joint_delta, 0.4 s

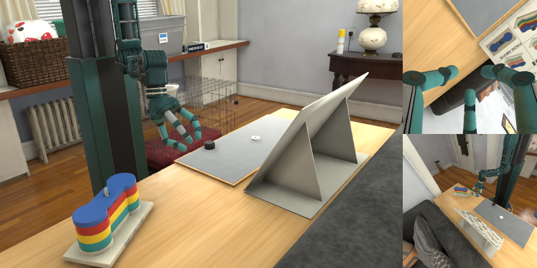R joints 22 -9 113 -5 -92 -40, 434 -101 130, 74 6 -67, 62 33 71, 40, tips 0 -28 152, 24 14 151, -24 14 151. Torso joints 752. Base. Camera 1026 -680 490, -63 67 -38, 74 67 -5

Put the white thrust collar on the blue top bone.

R216517467539412998502t500499501i501500501m499500501 B500500500
